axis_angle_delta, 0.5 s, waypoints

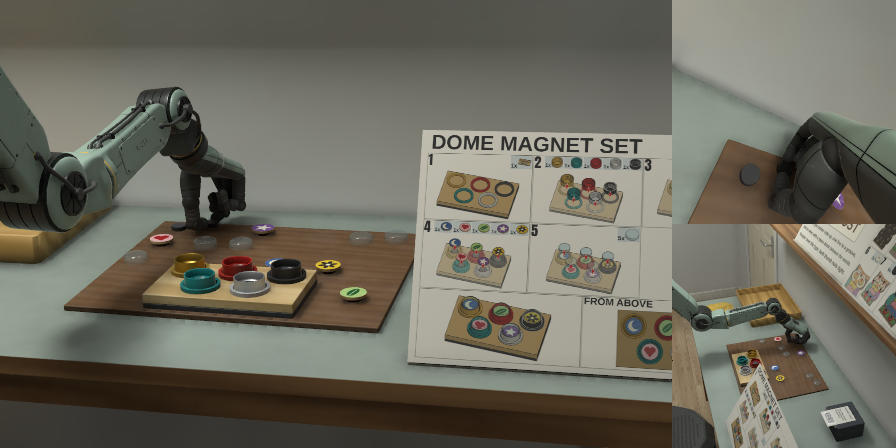R 780 -41 9, 0 0 -100, 97 -26 0, 8, tips 23 36 128, 24 74 130, 8 52 85, -13 48 76. Base. Camera -882 -771 622, 90 28 -32, 28 -96 -3

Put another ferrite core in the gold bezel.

position: -5.8 -1.7 5.3; rotation: -0.37 -0.86 0.36 0.1; gripper: 0.0; thumb: 0.1 0.7 -0.2; index: 0.1 -0.8 -0.3; middle: 0.0 0.0 -0.8; ring: 0.0 0.1 -0.6
